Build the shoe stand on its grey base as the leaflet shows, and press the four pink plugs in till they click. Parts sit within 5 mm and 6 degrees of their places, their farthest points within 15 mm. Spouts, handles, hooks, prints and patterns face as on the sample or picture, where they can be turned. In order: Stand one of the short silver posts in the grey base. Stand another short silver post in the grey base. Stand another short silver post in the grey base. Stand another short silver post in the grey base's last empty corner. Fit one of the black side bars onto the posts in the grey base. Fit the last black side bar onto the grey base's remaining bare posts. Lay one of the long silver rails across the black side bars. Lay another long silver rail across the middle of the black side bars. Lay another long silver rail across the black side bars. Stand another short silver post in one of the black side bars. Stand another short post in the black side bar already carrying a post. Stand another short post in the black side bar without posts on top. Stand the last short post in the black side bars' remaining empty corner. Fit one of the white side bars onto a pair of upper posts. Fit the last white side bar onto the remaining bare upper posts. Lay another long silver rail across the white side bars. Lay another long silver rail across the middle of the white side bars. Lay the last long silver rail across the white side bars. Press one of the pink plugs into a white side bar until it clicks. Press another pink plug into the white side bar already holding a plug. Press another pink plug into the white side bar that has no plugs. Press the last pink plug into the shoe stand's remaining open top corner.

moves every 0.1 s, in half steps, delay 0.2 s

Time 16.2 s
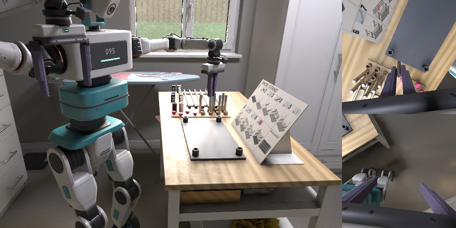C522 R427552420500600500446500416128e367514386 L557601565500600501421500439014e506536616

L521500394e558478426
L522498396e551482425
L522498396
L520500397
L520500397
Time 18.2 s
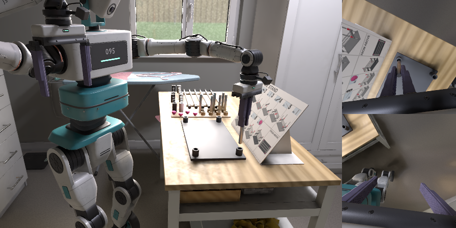C522 R427552420500600500446500416128e367514386 L575603479500600500421500439014e528532537

L500536500
L500530500
L500530500
L501534502501500502500
L501546502503500503500
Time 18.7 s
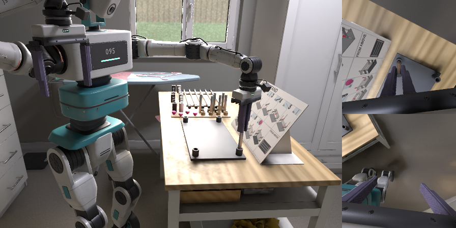C522 R427552420500600500446500416128e367514386 L575611478500600500421500439014e528536537

L500560504
L500566506503500503500
L500562506
L499548507
L499542507
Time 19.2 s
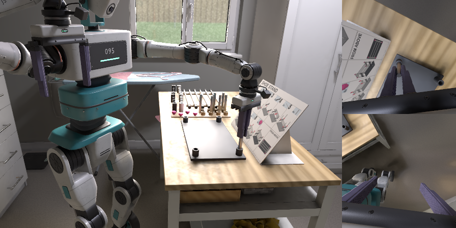C522 R426552421500600500446500416128e367514386 L575617478499600500421500439015e527541533

hold
hold
L499518503501500502500
L500504500500500500522
L500500500e501490508
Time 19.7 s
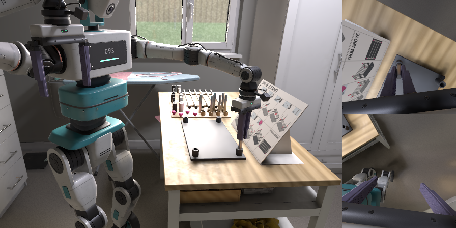C522 R426552421500600500446500416128e367514386 L575618478500600500421500439014e527541534

hold
L500500500499500498500
hold
L500498500500500500500
L500494500
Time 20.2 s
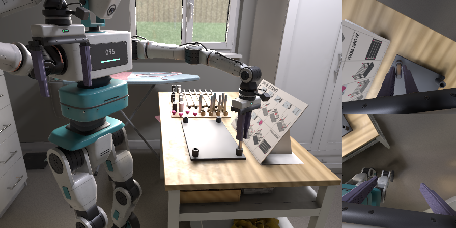C522 R427552420500600500446500416128e367514386 L575618478500600500421500439037e527540535

L502472499
L501446502
L498426516500502500500
L497420534500504500500
L494446565500508500500e514464581
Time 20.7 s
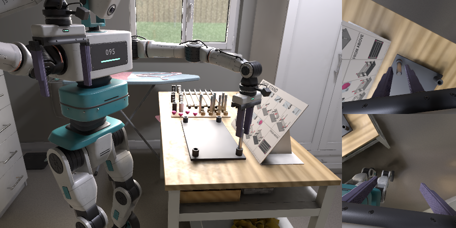C522 R427552420500600500446500416128e367514386 L575610479500600500420500439037e528534538

L488480593500512500500e512474609
L488500609501514502500
L488506609501514502500
L487506607501514502500
L486504609501514502500
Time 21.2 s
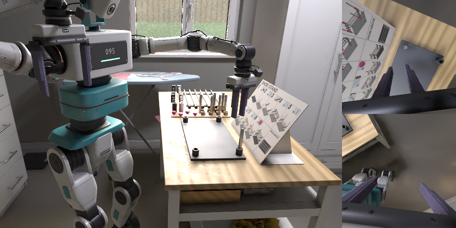C522 R427552421500600500446500416128e367514386 L573600501501600500415501448037e530529567

L486502609501514502500
L488502609501514502500e469502588
L490504608501514502500e463502584
L487504607501514502500
L487502607501514502500
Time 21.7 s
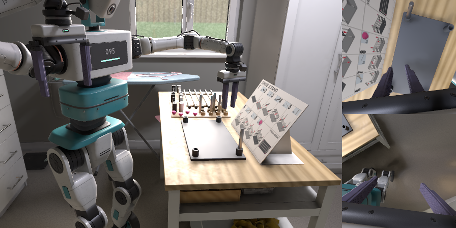C522 R427552420500600500446500416128e367514386 L570601532500600500408500460037e522530594

L488502609500514500500
L488502609502512499500
L487502607503512501500
L490502608503514501500
L490504608500514500500
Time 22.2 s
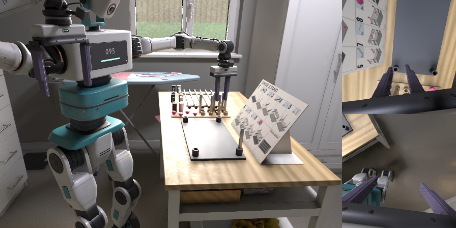C522 R427552420500600500446500416128e367514386 L566602562500600500404500472037e508535613

L487504607500514500500
L487502600502512499500
L491502579503510501500
L495502556501508502500
L497500529
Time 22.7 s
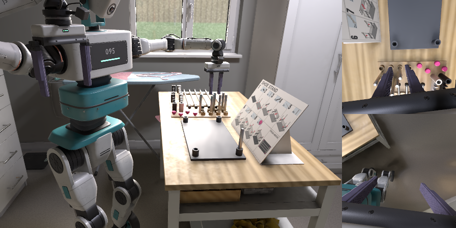C522 R427552420500600500446500416128e367514386 L563603591500600500401500484037e495539624

hold
L500500500502500499500
hold
L502504499
L500520500
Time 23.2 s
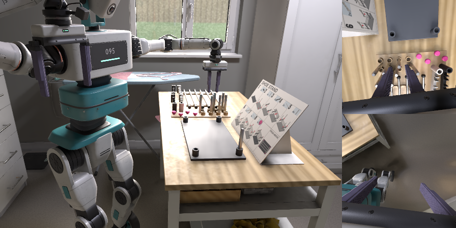C522 R427552420500600500446500416128e367514386 L563603596500600500401500487037e493539625

L500538500
L500550500
L500554500
L502544499
L500532500502500499464
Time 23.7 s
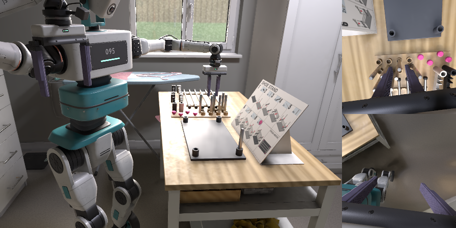C522 R427552420500600500446500416128e367514386 L563612596500600500401500487037e493539625

L500518500
L500506500499500498500
hold
hold
hold
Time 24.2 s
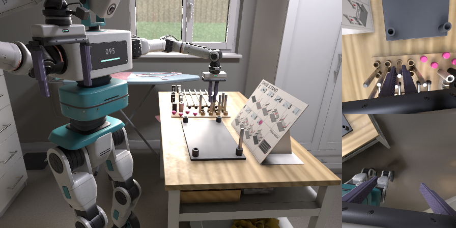C522 R427552420500600500446500416128e367514386 L563618596500600501401500487014e494539625

hold
L500500500
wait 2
L500476500
L498448496
L494434479
L488434455
L481452428
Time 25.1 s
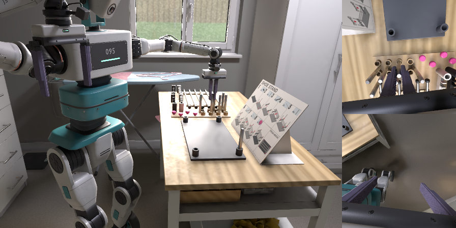C522 R427552420500600500446500416128e367514386 L562610596501600500401501487014e493539625

L475474408
L471490404
L471496402
L472500401
Re500500500 L472500399e542484465
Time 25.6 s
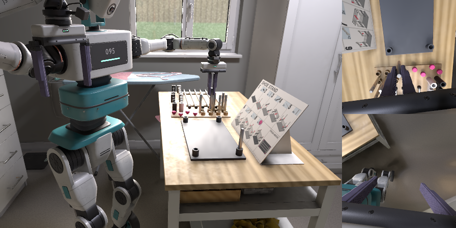C522 R427552420500600500446500416128e367514386 L556601573501600501401501487014e499537621

L472500399
L472498401
L471502402
L472500401
L472500401e547482435
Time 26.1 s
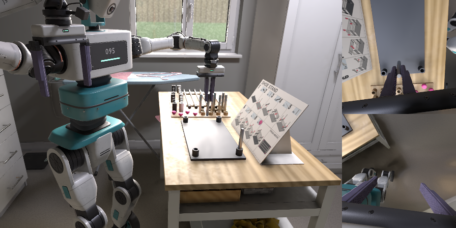C522 R427552420500600500446500416128e367514386 L548601545501600501401501487014e512533609

L472500401e545480430
L472500401e542482422
L473500403e538486418
L473502403498500501500e532488415
L472504401
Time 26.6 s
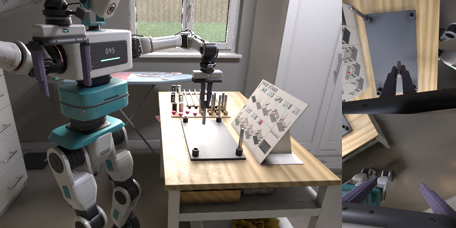C522 R427552420500600500446500416128e367514386 L540602518501600501401501487014e524528588

L472506401
L472506401
L472506406
L474506411e503496412
L481504428
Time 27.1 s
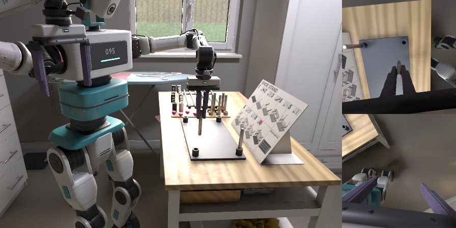C522 R427552420500600500446500416128e367514386 L532603490500600501401500487014e530528562

L486502450
L492502475
hold
hold
hold
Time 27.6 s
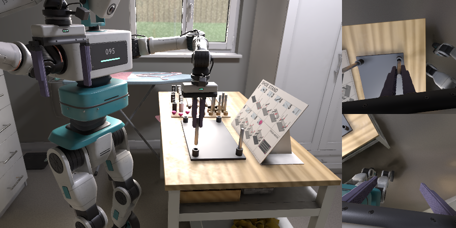C522 R427552420500600500446500416128e367514386 L528604476500600501401500487014e530528550

hold
L499514498
L500530496
L501532497
L500526500
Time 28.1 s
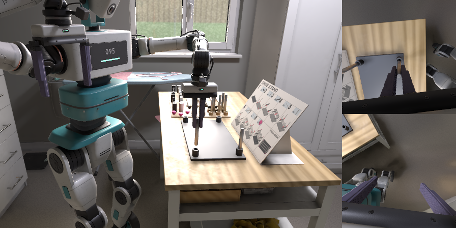C522 R427552420500600500446500416128e367514386 L528606476500600500401500487014e530529549

L499526503
L501526502
L501536502501500502500
L502548504
L500556506
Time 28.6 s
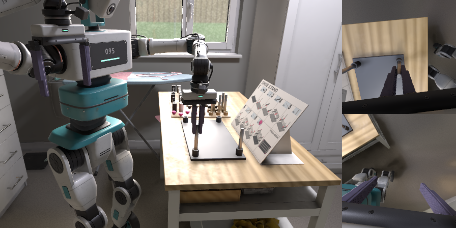C522 R426552421500600500446500416128e367514386 L528611475500600500401500487014e530532549

L501556508503500501500
L499546507
hold
hold
L502514504e499496498
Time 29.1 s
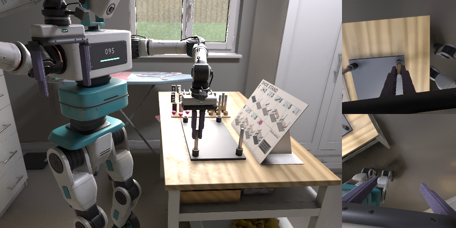C522 R427552421500600500446500416128e367514386 L528617475500600500401500487014e530535549

L500502500500500500522
L500500500
hold
hold
hold
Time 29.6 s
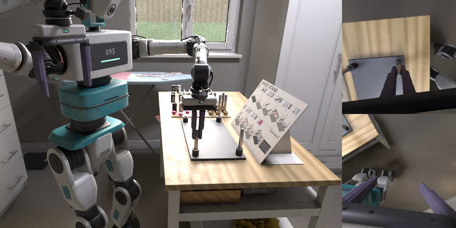C522 R427552420500600500446500416128e367514386 L528617475500600500401500487014e530533548

hold
L500496500
L499472498
L501446502
L503430518500498500500
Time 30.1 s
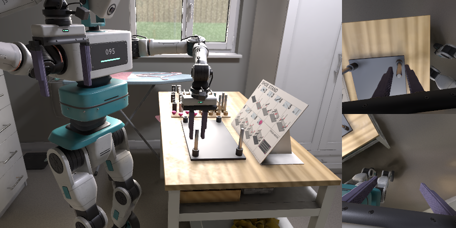C522 R427552420500600500446500416128e367514386 L528616475500600500401500487036e530532549

L505428539500494500500
L511454569500488500500e499474572
L513484594500486500500e497490592
L515500604501484502500e492504601
L515504606501484502500e483506602
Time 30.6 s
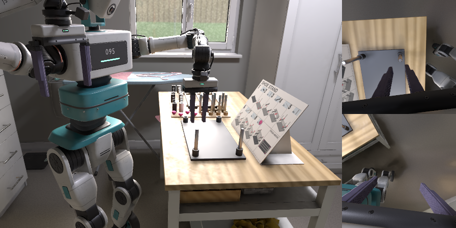C522 R427552420500600500446500416128e367514386 L530600487500600500402500481036e530526565

L515506606502484499500
L515504606502482499500
L515504606503482501500
L515502606501484502500
L515502604500484500500
